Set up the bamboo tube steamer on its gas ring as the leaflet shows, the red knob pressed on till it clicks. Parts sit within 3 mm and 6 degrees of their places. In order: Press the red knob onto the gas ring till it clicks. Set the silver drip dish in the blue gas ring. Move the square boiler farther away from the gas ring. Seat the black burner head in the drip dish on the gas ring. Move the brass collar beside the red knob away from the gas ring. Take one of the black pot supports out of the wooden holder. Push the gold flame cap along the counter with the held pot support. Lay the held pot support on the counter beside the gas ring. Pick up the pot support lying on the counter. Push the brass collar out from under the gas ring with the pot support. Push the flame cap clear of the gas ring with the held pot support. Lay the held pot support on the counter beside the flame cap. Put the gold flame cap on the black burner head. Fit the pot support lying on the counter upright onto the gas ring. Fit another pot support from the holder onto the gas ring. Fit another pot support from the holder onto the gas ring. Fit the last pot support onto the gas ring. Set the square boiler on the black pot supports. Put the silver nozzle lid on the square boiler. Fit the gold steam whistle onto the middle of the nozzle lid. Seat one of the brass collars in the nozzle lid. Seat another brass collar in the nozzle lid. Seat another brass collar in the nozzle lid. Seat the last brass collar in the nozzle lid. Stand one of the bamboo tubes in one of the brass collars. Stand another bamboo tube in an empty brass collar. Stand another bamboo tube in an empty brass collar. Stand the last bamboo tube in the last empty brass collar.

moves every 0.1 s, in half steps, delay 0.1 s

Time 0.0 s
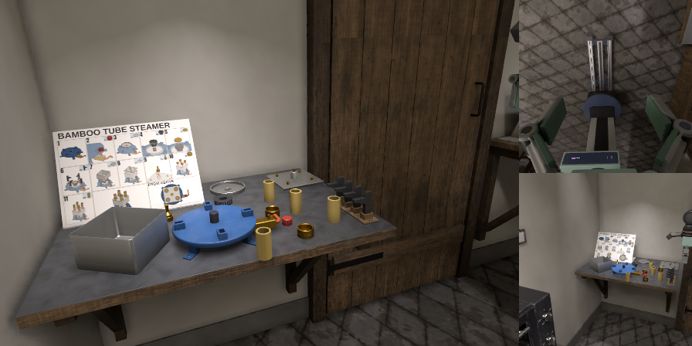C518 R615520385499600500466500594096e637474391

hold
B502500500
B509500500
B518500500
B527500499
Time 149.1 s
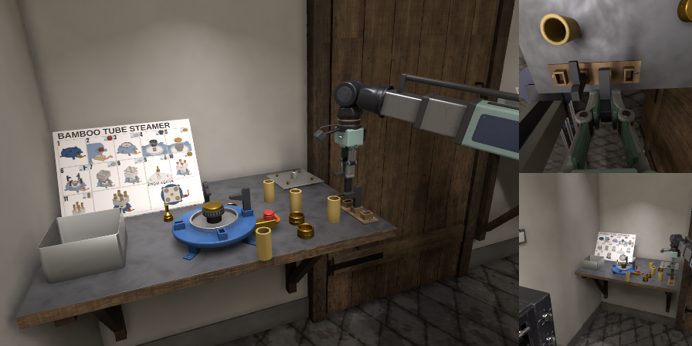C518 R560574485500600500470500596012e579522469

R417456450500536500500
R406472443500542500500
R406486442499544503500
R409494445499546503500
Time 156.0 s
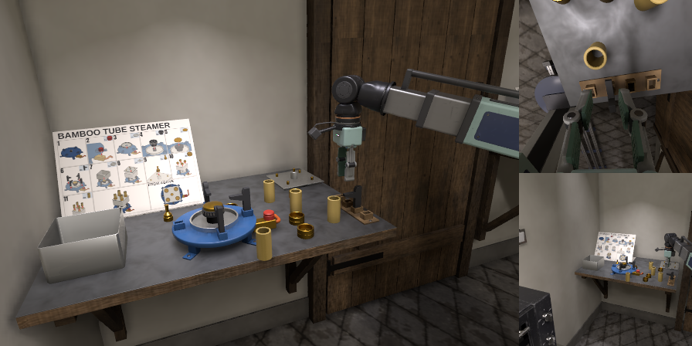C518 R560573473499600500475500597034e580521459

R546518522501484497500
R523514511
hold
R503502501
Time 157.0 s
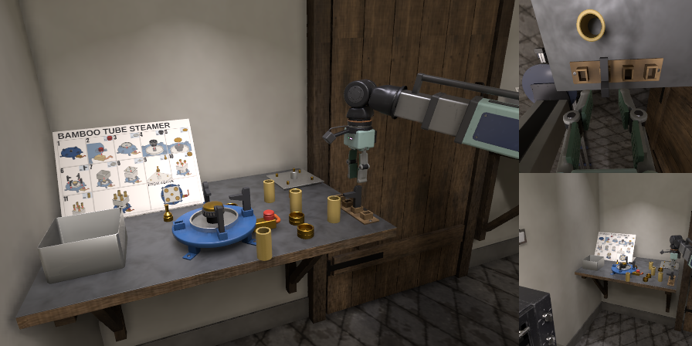C518 R566576476500600500468500595034e585524461

R500558500
R500552500
R500540500
hold
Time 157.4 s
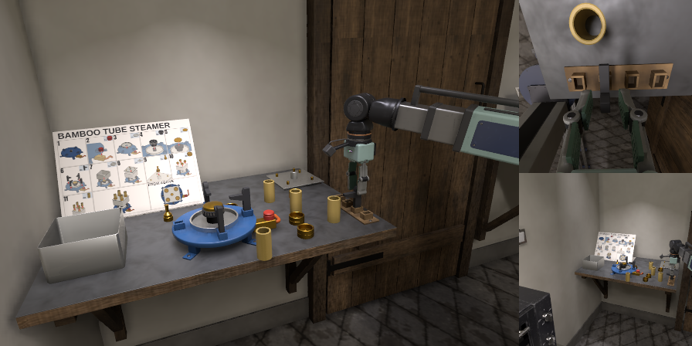C518 R566585476500600500467500594034e585532461

R500510500
hold
R500502500500500500466
hold
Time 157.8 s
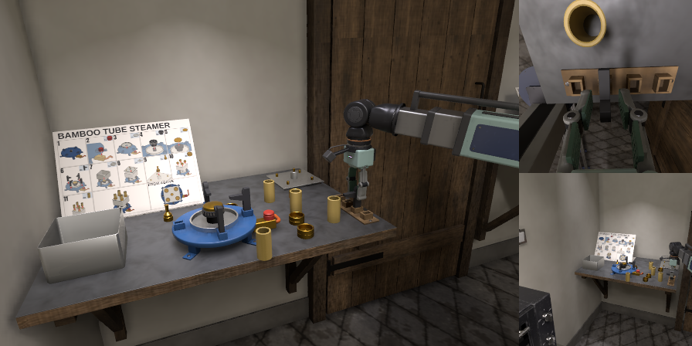C518 R566588476500600500467500594034e586534460

hold
hold
hold
hold
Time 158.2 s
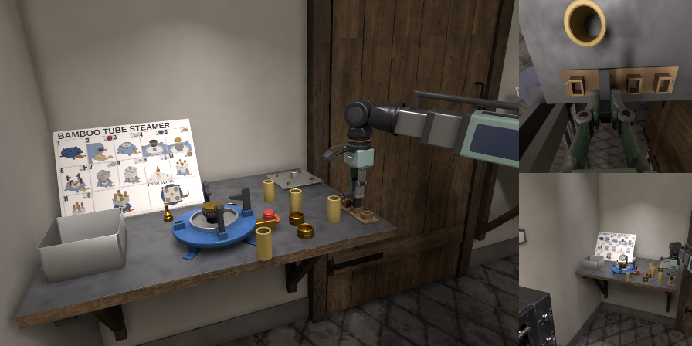C518 R566588476500600500467500594012e586534460

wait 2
R500482500
R500464500
R500448500
R499442498
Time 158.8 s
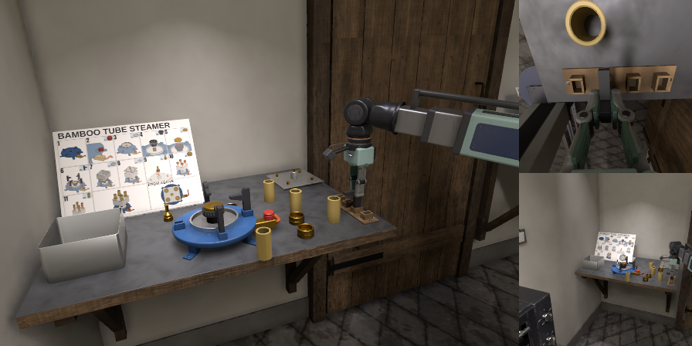C518 R566586476500600500467500594012e586532460

R495442498500502500500
R489444498500506500500
R470442493500518500500
R452442489500532500500
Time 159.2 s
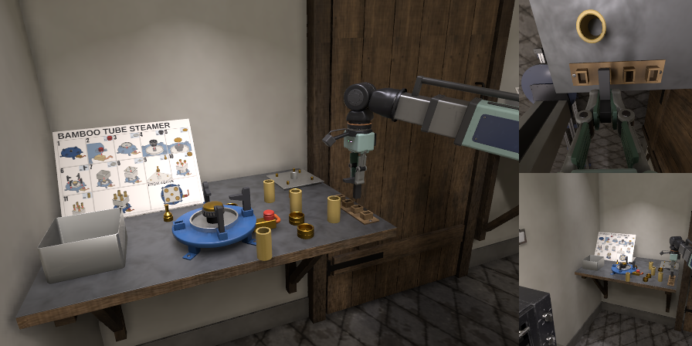C518 R565575475500600500469500595012e584522460

R435448482500540500500
R426458481500544500500
R424470482498546501500
R424476482498548501500
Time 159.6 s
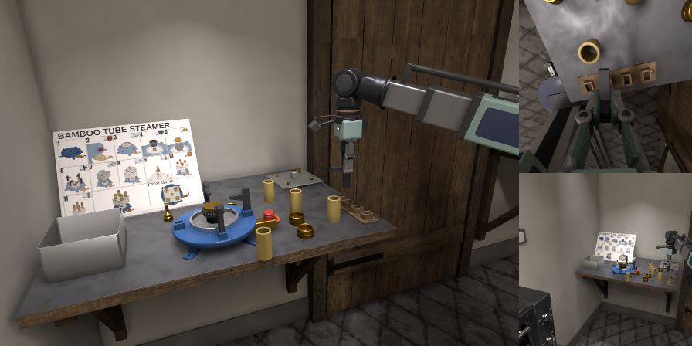C518 R554566472500600500492500600012e572515459

R428482482501548502500
R430484482501546502500
R433486483500546500500
R433488485500546500500
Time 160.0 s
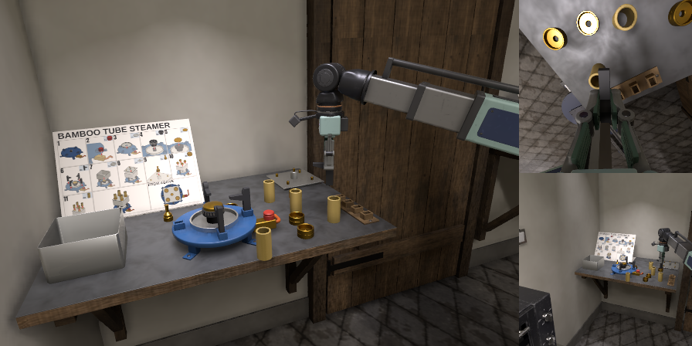C518 R541563469500600500521500598012e561512457

R435488484500546500500
R437490484500546500500
R438488485498546501500
R440490485499546503500
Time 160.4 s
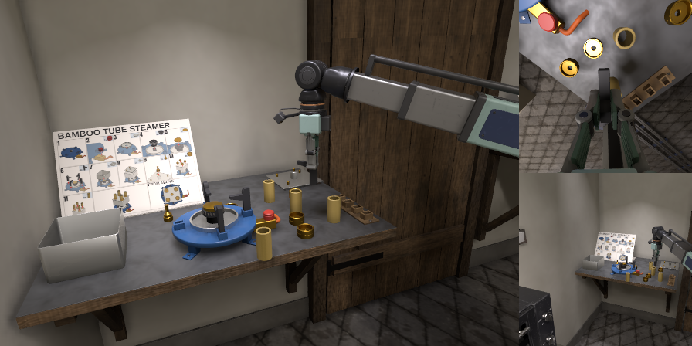C518 R532562467500600500544499590012e553511455

R440488485501548502500
R442490484500548500500
R442488484500546500500
R442490486500546500500
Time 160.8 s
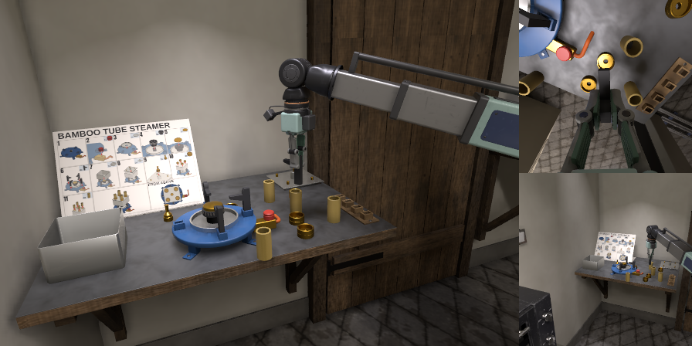C518 R521560464500600500567500574012e543509454

R442488486500546500500
R442490486500546500500
R443490488500546500500
R447490487501544502500
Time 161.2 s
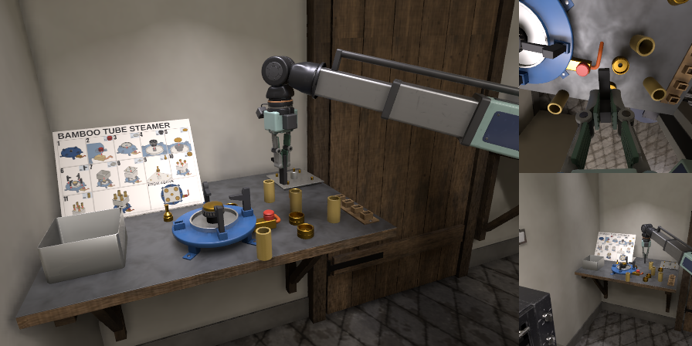C518 R511558462500600500585500552012e533507452

R463492490501530502500
hold
hold
R500500500498502501500
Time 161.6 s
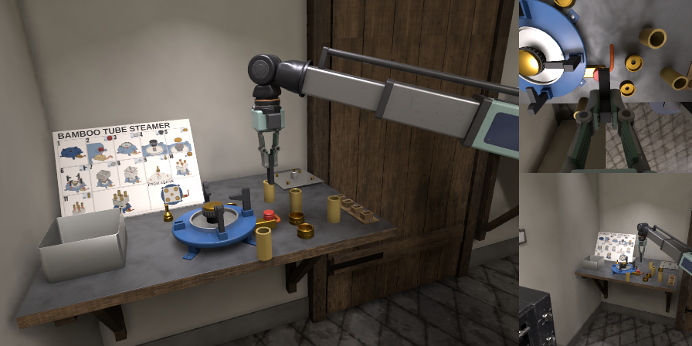C518 R504557460500600500594500534012e526506451

hold
hold
R482496496500516500500
R463492492502532499500
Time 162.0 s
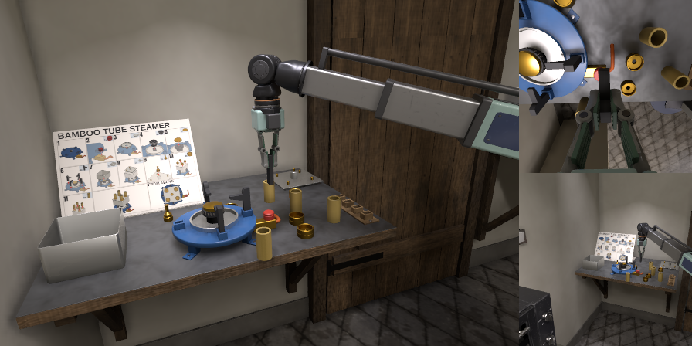C518 R504557460500600500594500533012e526506451

R447490487502542499500
R442488486500546500500
R442488486500546500500
R442488486500546500500
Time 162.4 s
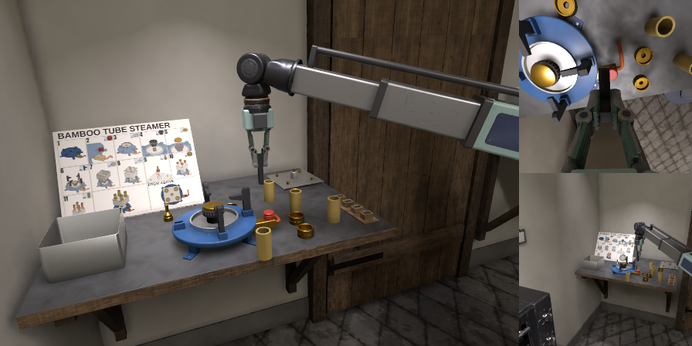C518 R496556458500600500599500513012e519505449

R442490486500546500500
R442490484500546500500
R442490484499546503500
R442488484501546502500
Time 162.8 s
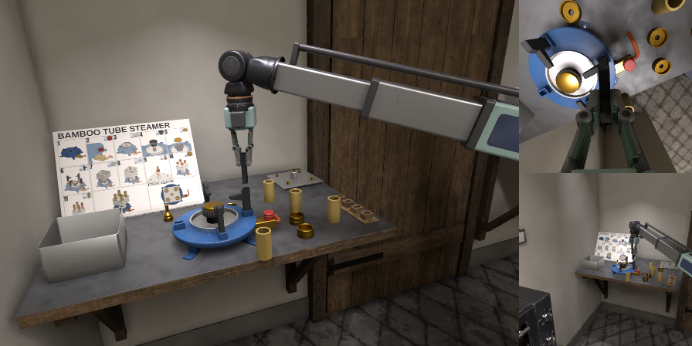C518 R485554455500600500598500481012e506503447

R440488485500546500500
R440488485500546500500
R437490484500546500500
R437488484500548500500
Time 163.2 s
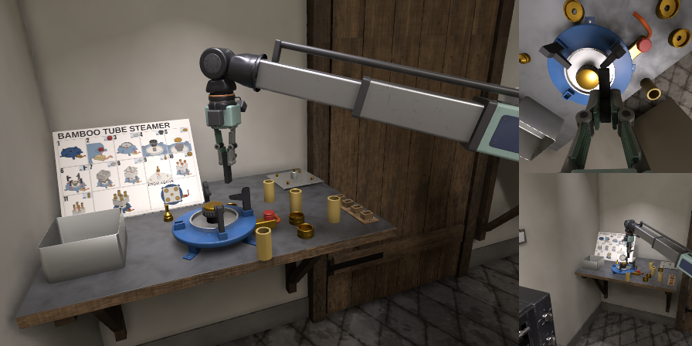C518 R474552453500600500589500455012e496501445

R435488484500548500500
R433490485500546500500
R430496482501546502500
R428504481501546502500
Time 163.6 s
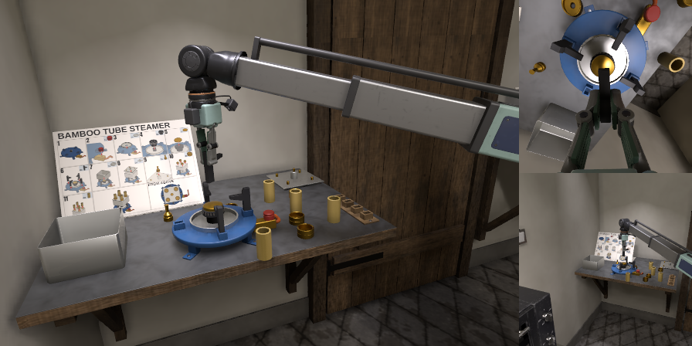C518 R464551451501600500575500434012e487500444

R428518481501546502500
R431532484498546501500
R439554487498546501500
R449570488500544500500
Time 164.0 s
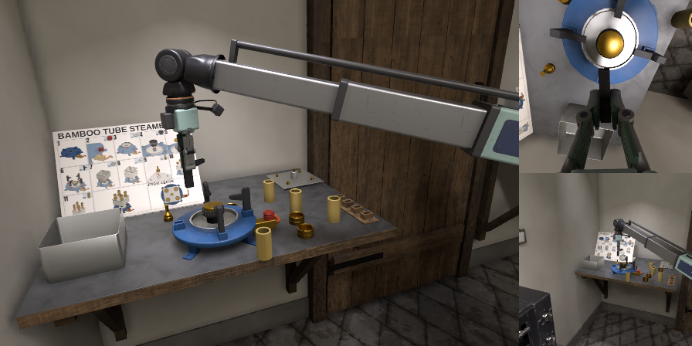C518 R450554447500600500551500414012e473504441

R465582491500534500500
R478580493500522500500
R490568497
R496550499
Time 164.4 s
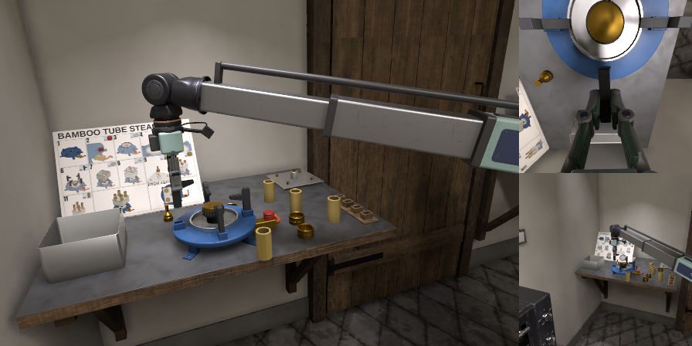C518 R444568445500600500533500406012e468516440

R500528500
hold
hold
hold
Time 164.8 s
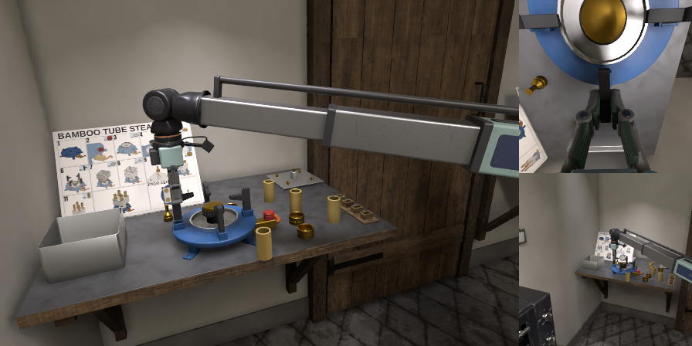C518 R444573445500600500533500405012e468519440

hold
hold
hold
R500496500
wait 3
R499508498500502500500
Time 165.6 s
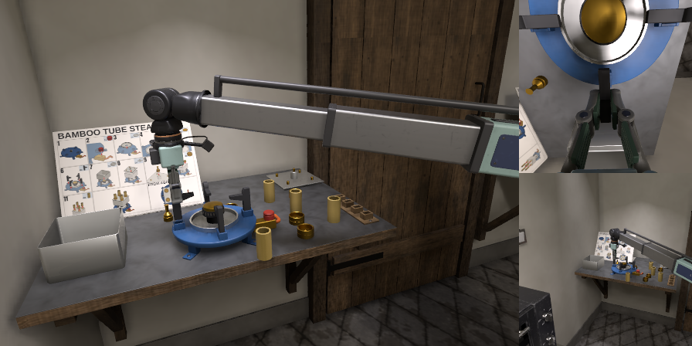C518 R444573445500600500533500406012e468519440

R501518497
R501526497
R502526499
R500524500
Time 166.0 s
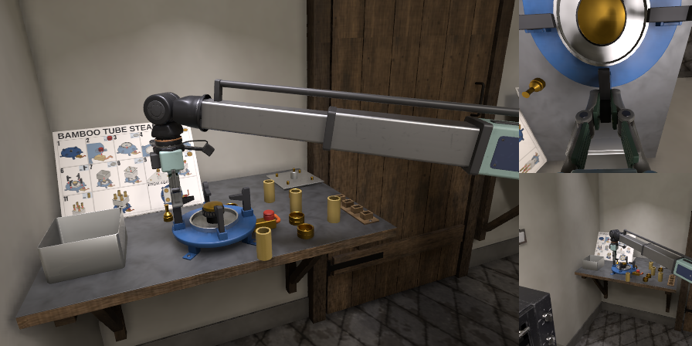C518 R444577445500600500532500405012e468522439

R500522500
R500514500
hold
hold
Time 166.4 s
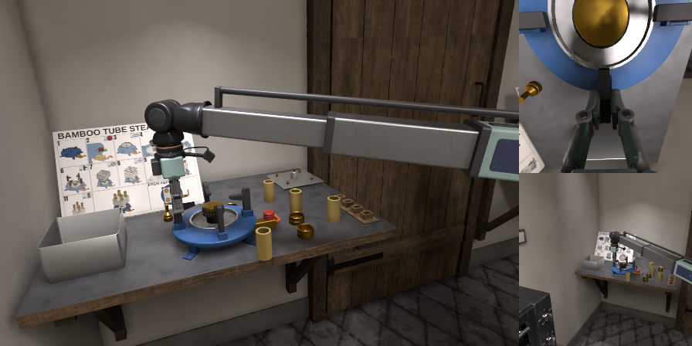C518 R444580445500600500532500405012e468525439

R500502500500500500516
hold
hold
R500500500
R500496500
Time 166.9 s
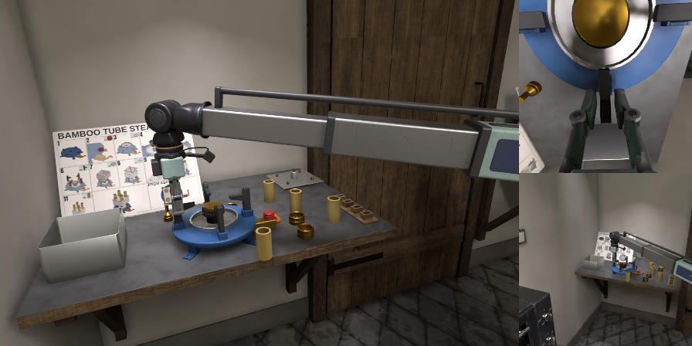C518 R444580445500600500532500405028e468525439

R500480500
R500462500
R497444497
R488438489501500502500
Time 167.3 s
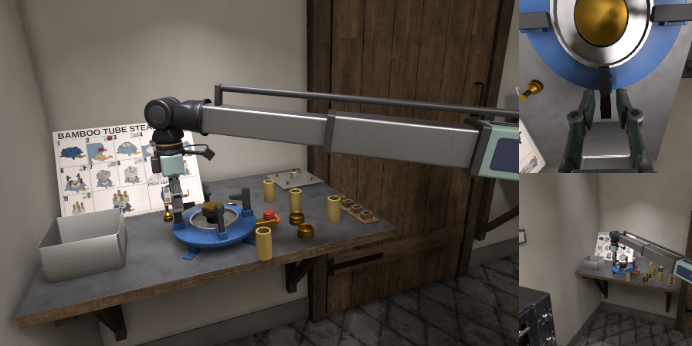C518 R444576445500600500532500405028e468521439

R458452470498500507500
R429470446496500512497
R404490431494500519500
R395500422493500523500
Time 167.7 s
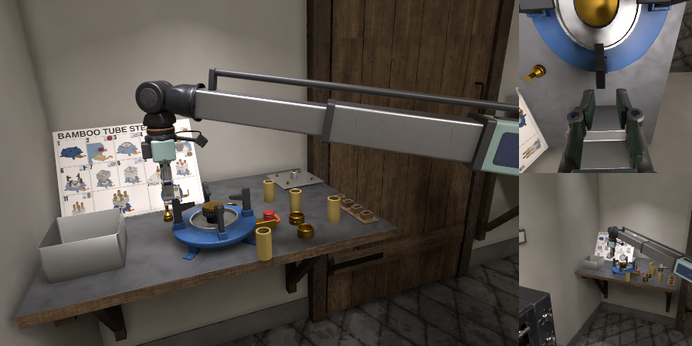C518 R438568441497600499532500405028e464515436

R394506420492500526500
R395508422490500527500
R397510421490500527500
R400510425491500524500
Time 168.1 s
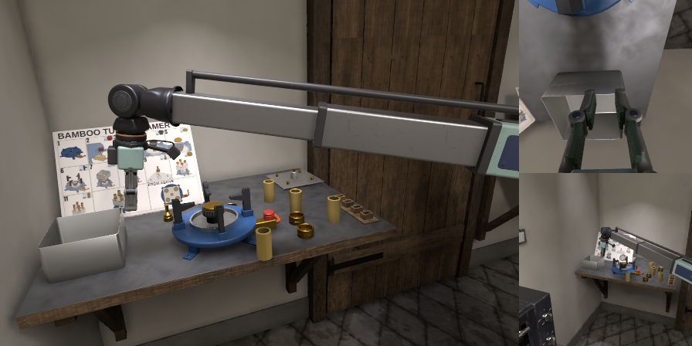C518 R418569426481598494532500405025e452517424

R411512431493500522500
R424514444495500516500
R446516461496500512500
R464518474
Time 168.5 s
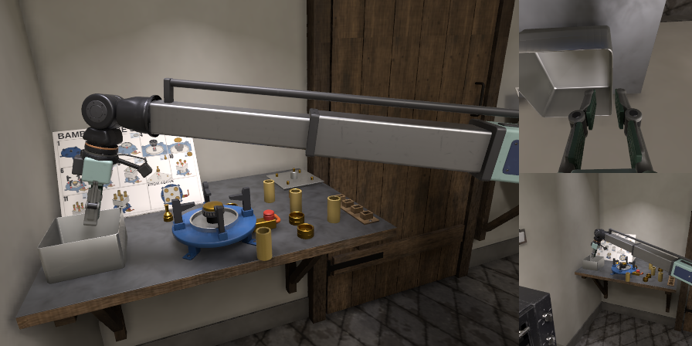C518 R403571414470595490532500405025e444520417

R482514485
hold
hold
hold
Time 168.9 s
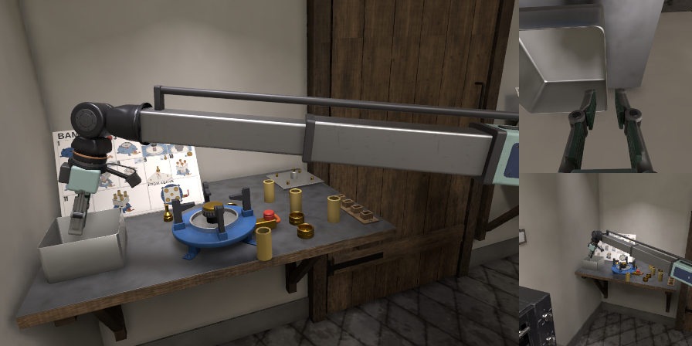C518 R399573412468594489532500405025e442522415

hold
R500514500
R498528501
R498544501
R498550501
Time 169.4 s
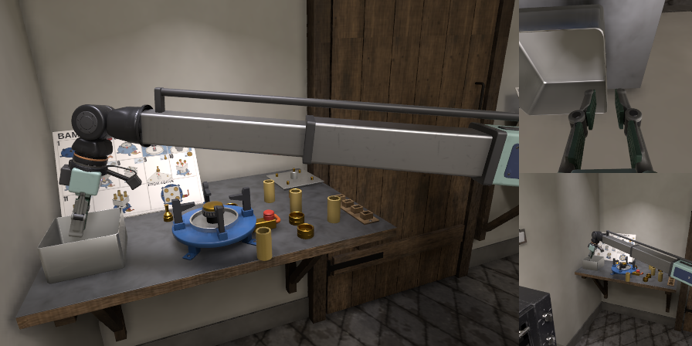C518 R399576412468594489532500405025e442526415

R500552500
R500550500
R500538500
R500528500
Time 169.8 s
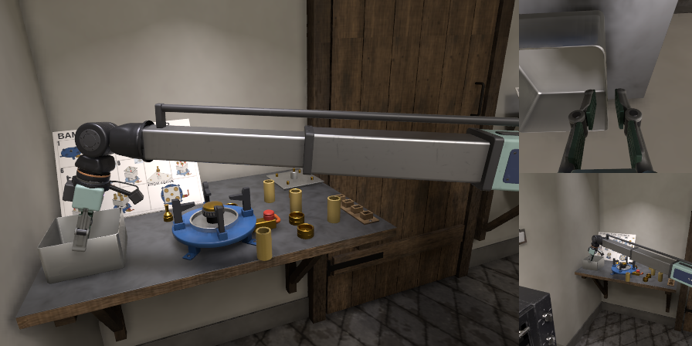C518 R399585412468594489532500405025e442533415

R500518500
hold
hold
R502500499500500500475
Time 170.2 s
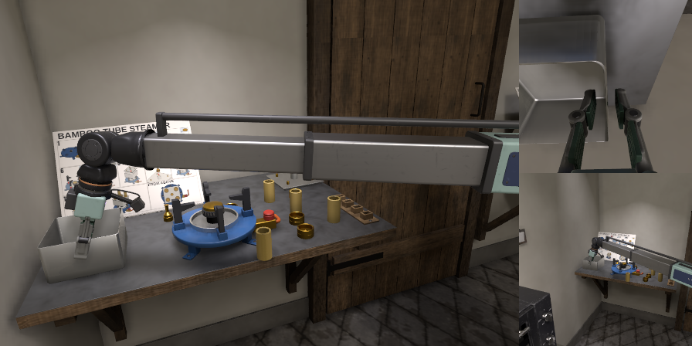C518 R399588412468594489532500405025e442535415

hold
hold
hold
hold
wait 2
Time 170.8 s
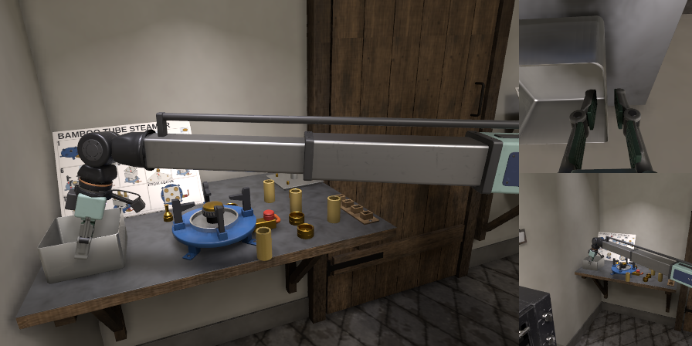C518 R399588412468594489532500405005e443535415

hold
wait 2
R500480500
R501458502
R505424502
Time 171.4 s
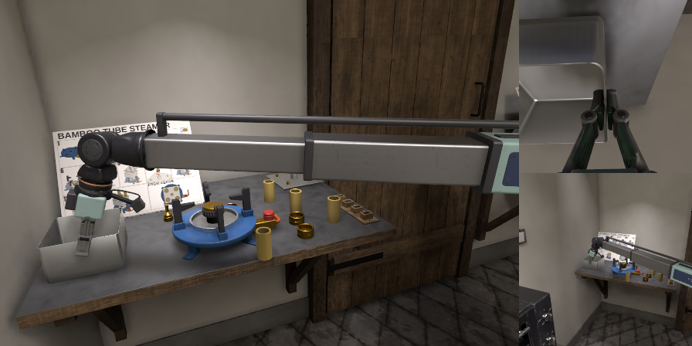C518 R399587412468594489532500405002e443535415

R515400506
R530382509
R549382515
R571394522
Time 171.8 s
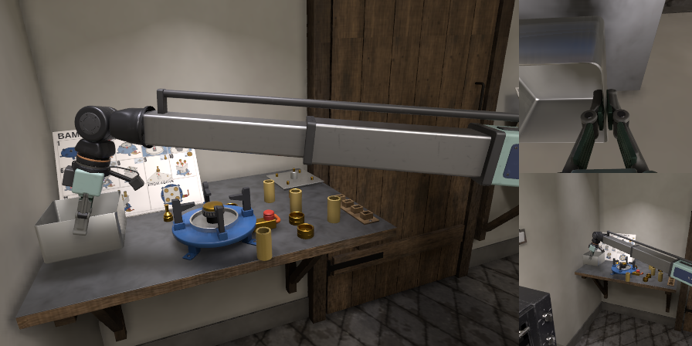C518 R401573412468594489532499405003e444522416

R590414528
R606434531
R615450534
R621460537
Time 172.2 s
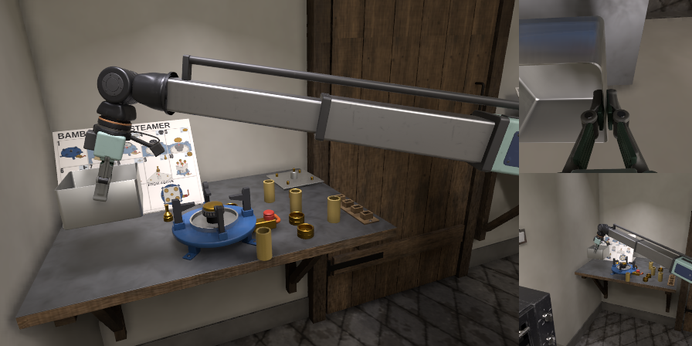C518 R418555417468594489532499405003e463506421

R621466539
R622468536
R623468538
R623470538
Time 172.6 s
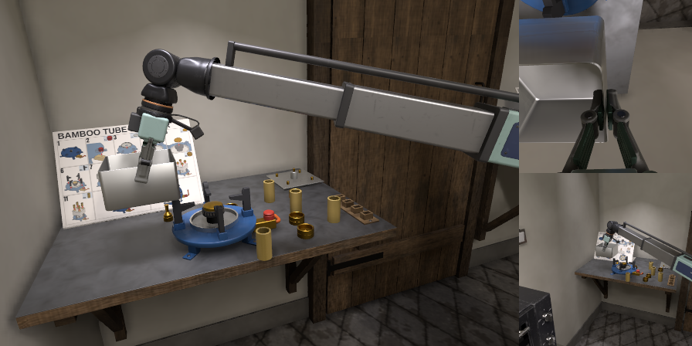C518 R437550423468594488532499405003e479502425

R623470538
R621480539
R616494536
R597516530
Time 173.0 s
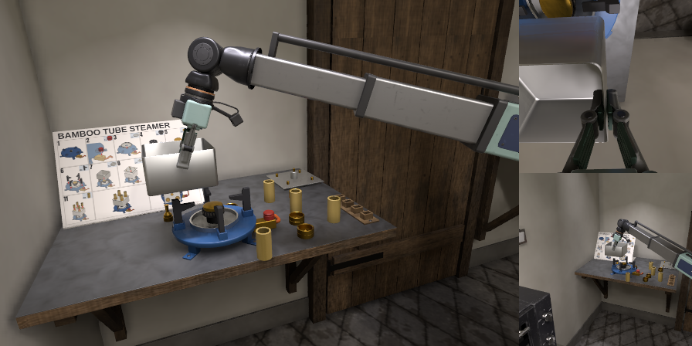C518 R461546431468594488532499405003e505499432

R573536521
R543544513
R522538507
R508522504503500501500
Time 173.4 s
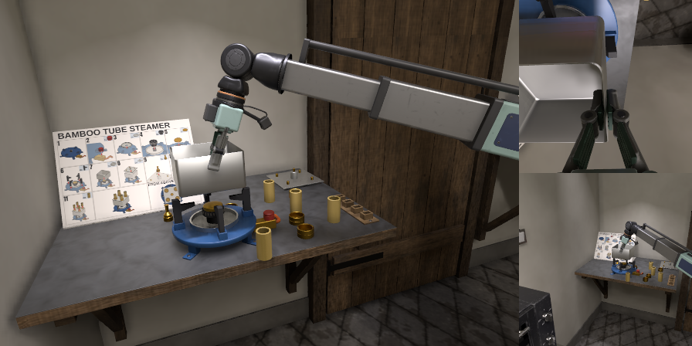C518 R472551434468594488532499405003e514503434

hold
hold
hold
R499508498
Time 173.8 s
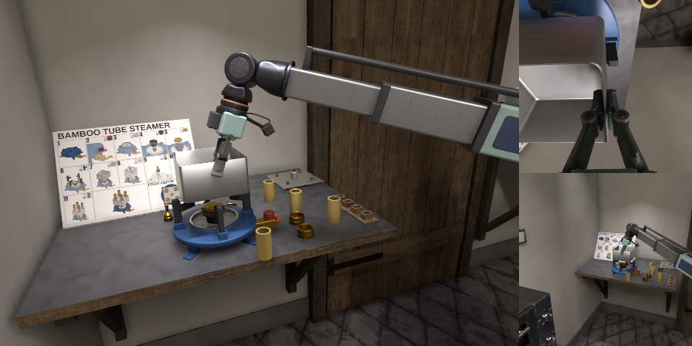C518 R473554434468594489532500405003e515506434

R501518497
R501526497
R502528499503500501500
R500526500
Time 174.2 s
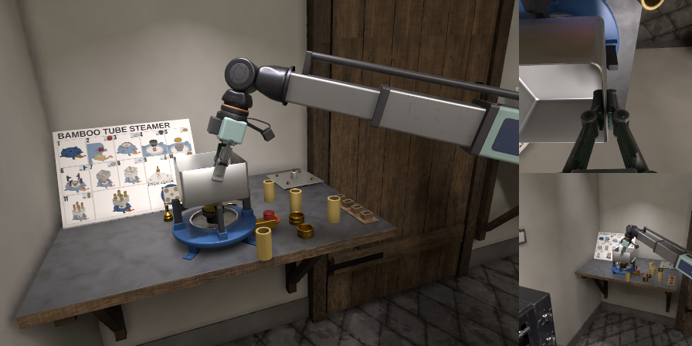C518 R473557434468594489532500405003e515509434

R500524500
hold
R502506499
hold
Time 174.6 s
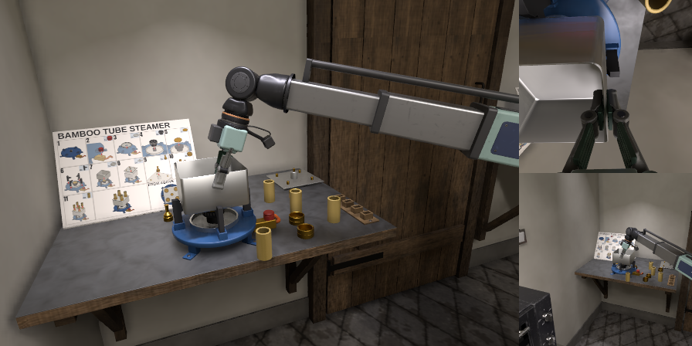C518 R473561434467594490532501405002e515513434

hold
R500500500499500498513
hold
hold
hold
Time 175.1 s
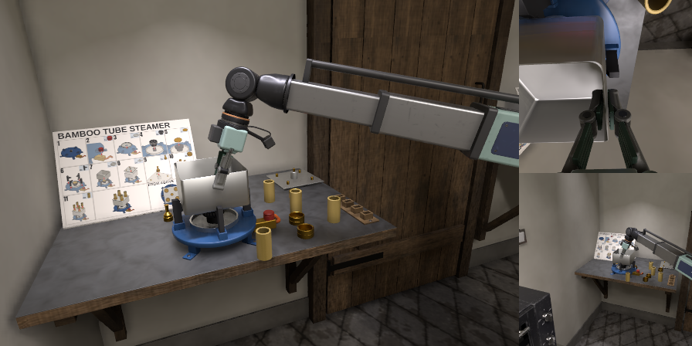C518 R473561434468594489532500405019e515513434

hold
hold
R500482500
R500460500
R501436502
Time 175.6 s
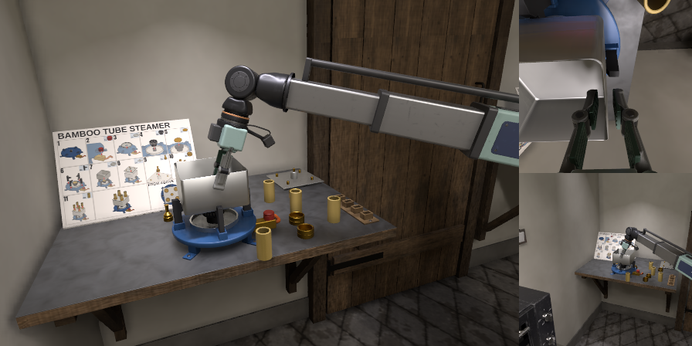C518 R473558434468594489532500405019e515510434

R504426507
R516426535
R531438565501500496500
R545466594
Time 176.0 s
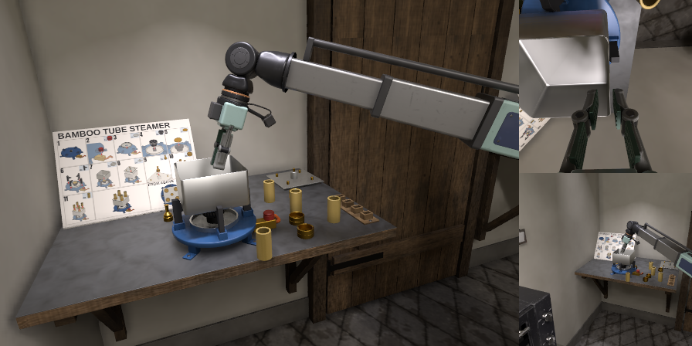C518 R475546439469594490532500405019e516499438

R553498611502500493500
R557522616503500490500
R556532620503500490500
R556536618503500490500
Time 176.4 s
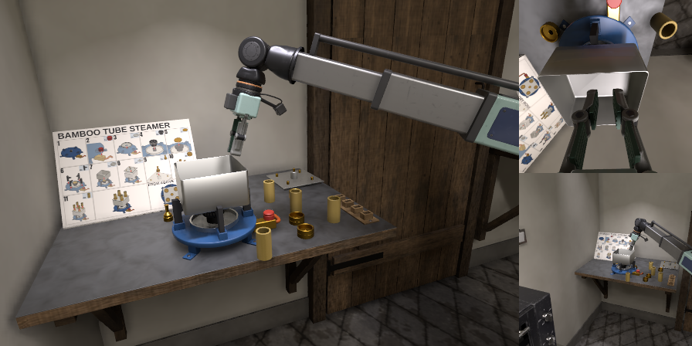C518 R485547458473596491532500405019e522500454

R556538620503500490531
R558538618505500490500
R558536620504500488500
R558536618504500488500
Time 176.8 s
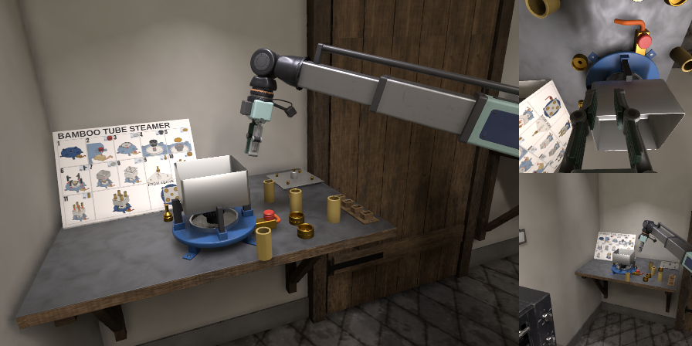C518 R495554479479597492532500405041e528505472

R556538620504500488500
R558538618504500488500
R558536620504500488500
R558536620504500488500
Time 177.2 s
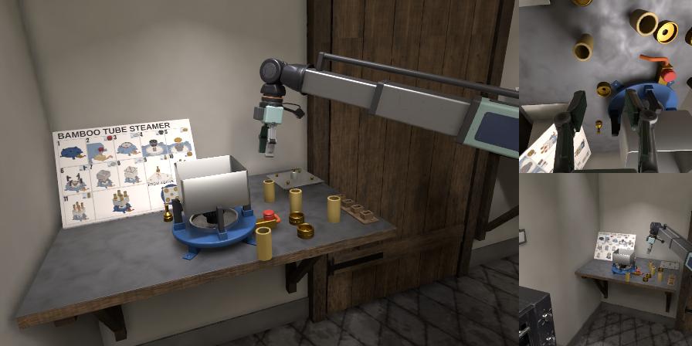C518 R505560500485599494532499405050e533509489

R556538618505500490500
R556538618505500490500
R558536618505500490500
R558536620505500490500
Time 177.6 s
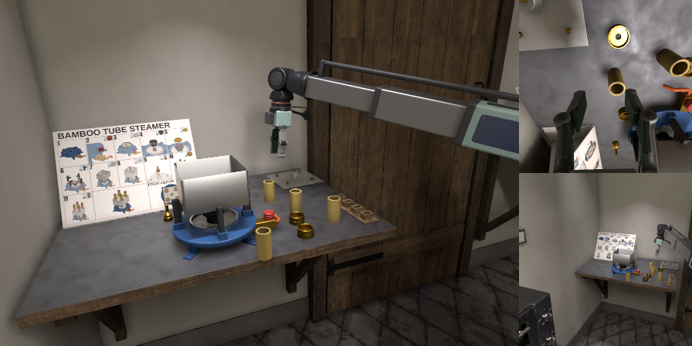C518 R513566518491600497532500405050e537513502

R558538618505500490500
R555540616503500490500
R554544613503500490500
R547548598504500492500
